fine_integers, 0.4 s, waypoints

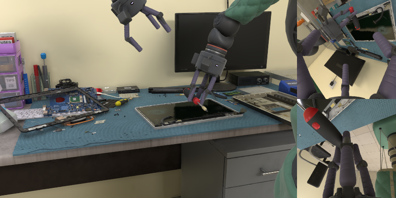R 655 62 99, 0 37 -93, -4 -93 -37, 28. L 645 193 296, 3 -64 -77, 2 77 -64, 102. Camera -185 429 364, 93 -24 -28, -25 -97 -2
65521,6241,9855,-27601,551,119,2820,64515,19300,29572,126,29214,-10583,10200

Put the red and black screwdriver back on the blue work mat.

65310,6034,7682,-26962,13080,1034,44,64522,19277,29573,122,29220,-10590,10200
